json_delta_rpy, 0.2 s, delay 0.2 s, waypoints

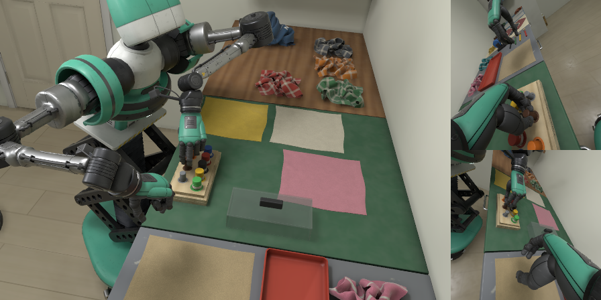R 446 -398 977, 0 1 -100, 24 97 1, 33, tips 15 23 125, 23 71 126, 6 71 125, -10 40 66, -21 39 59. L 352 -127 908, 0 0 -100, -59 81 0, 8, tips 14 -33 124, 24 -54 125, 6 -59 126, -10 -43 55, -22 -42 51. Base. Camera 889 -875 1643, -38 70 -60, 86 51 5

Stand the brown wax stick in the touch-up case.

{"right": {"position": {"x": -0.3, "y": 0.5, "z": -0.1}, "thumb": {"thumb_x": -0.1, "thumb_y": 0.1, "thumb_z": 0.0}, "index": {"index_x": 0.0, "index_y": -0.1, "index_z": 0.0}, "middle": {"middle_x": 0.9, "middle_y": -0.1, "middle_z": 0.0}, "ring": {"ring_x": -0.1, "ring_y": 0.3, "ring_z": -0.4}, "little": {"little_x": 0.1, "little_y": 0.7, "little_z": -0.9}}, "left": {"position": {"x": 0.0, "y": -0.3, "z": -11.5}, "rotation": {"roll": 0.1, "pitch": -0.1, "yaw": 0.8}, "grip": 0.00, "thumb": {"thumb_x": 0.4, "thumb_y": -13.1, "thumb_z": -4.0}, "index": {"index_x": -2.3, "index_y": 6.7, "index_z": -2.7}, "middle": {"middle_x": -0.7, "middle_y": 8.1, "middle_z": -3.3}, "ring": {"ring_x": -0.1, "ring_y": -0.2, "ring_z": -0.3}, "little": {"little_x": 0.4, "little_y": 0.0, "little_z": 0.0}}}
